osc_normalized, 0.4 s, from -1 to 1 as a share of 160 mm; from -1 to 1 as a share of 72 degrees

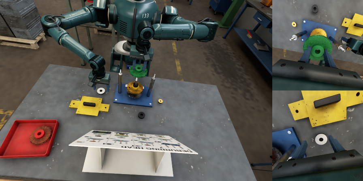R 442 -152 58, 0 0 -100, -1 -100 0, 73. L 407 59 237, 0 0 -100, 0 -100 0, 41. Base. Camera 949 25 713, -63 5 -78, -7 99 12

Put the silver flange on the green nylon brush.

[-0.082, -0.051, -0.048, 0.000, 0.000, 0.000, -0.33, 0.060, -0.013, -0.073, 0.000, 0.000, 0.000, 0.46, 0.000, 0.000, 0.000]
